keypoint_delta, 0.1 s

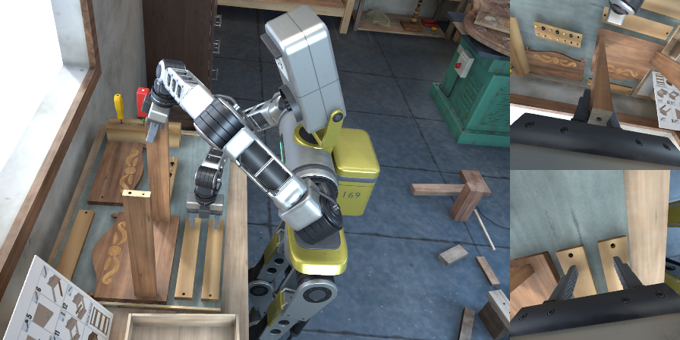R -42 1125 971, 0 100 0, 100 0 0, 65. L -200 792 991, -27 96 0, 0 0 -100, 18. Base. Camera 1166, 7 67 74, 99 -11 0

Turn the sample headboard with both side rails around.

R500515499499500500499500501 L500500500499500518500500482 B500500500
